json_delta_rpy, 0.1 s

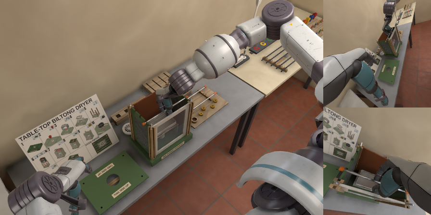R 636 8 255, -17 4 -99, 97 -19 -17, 18, tips 21 38 153, 30 76 154, 6 77 154. L 458 519 427, 0 0 -100, -71 70 0, 119, tips 22 14 152, 30 -130 154, 6 -130 154. Base. Camera 11 572 1241, 50 -43 -75, -65 -76 0

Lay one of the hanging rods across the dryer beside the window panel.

{"right": {"position": {"x": 0.8, "y": 0.0, "z": 1.9}, "rotation": {"roll": -0.2, "pitch": -0.3, "yaw": 1.8}, "grip": 0.16}}
